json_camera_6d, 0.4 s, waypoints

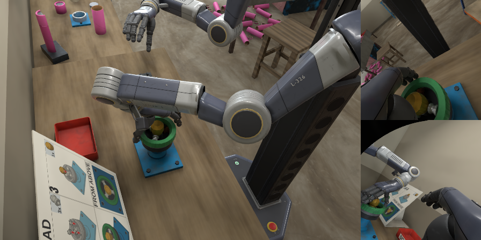R -120 -247 938, -10 99 -1, -19 -3 -98, 96, tips 15 -12 123, 21 106 124, 4 106 125, -13 107 122, -28 104 102. L -64 33 823, -6 66 75, -85 35 -38, 96, tips 15 21 119, 21 -114 119, 4 -115 121, -13 -116 117, -27 -110 98. Base. Camera 761, 6 -66 -75
{"right": {"position": [-0.120, -0.247, 0.938], "rotation": [0.976, 0.101, -0.192, -0.190, -0.029, -0.981], "gripper": 0.096, "thumb": [0.015, -0.012, 0.123], "index": [0.021, 0.106, 0.124], "middle": [0.004, 0.106, 0.125], "ring": [-0.013, 0.107, 0.122], "little": [-0.028, 0.104, 0.102]}, "left": {"position": [-0.064, 0.033, 0.823], "rotation": [0.518, 0.664, -0.539, -0.853, 0.354, -0.385], "gripper": 0.096, "thumb": [0.015, 0.021, 0.119], "index": [0.021, -0.114, 0.119], "middle": [0.004, -0.115, 0.121], "ring": [-0.013, -0.116, 0.117], "little": [-0.027, -0.110, 0.098]}, "base": [0.000, 0.000, 0.000]}

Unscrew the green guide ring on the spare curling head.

{"right": {"position": [-0.120, -0.248, 0.938], "rotation": [0.976, 0.101, -0.191, -0.189, -0.030, -0.981], "gripper": 0.096, "thumb": [0.015, -0.012, 0.123], "index": [0.021, 0.106, 0.124], "middle": [0.004, 0.106, 0.125], "ring": [-0.013, 0.107, 0.122], "little": [-0.028, 0.104, 0.102]}, "left": {"position": [-0.066, 0.032, 0.822], "rotation": [0.074, 0.751, -0.656, -0.995, 0.014, -0.096], "gripper": 0.096, "thumb": [0.015, 0.021, 0.118], "index": [0.021, -0.115, 0.119], "middle": [0.004, -0.115, 0.121], "ring": [-0.013, -0.116, 0.116], "little": [-0.028, -0.112, 0.096]}, "base": [0.000, 0.000, 0.000]}
